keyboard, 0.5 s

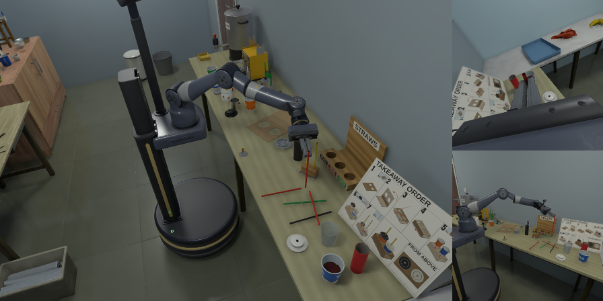R 225 812 931, 4 35 -94, -100 -1 -5, 6. Base. Camera 1938, -7 63 77, 99 11 0

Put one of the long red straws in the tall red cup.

> z2 B 2 -13 0.1
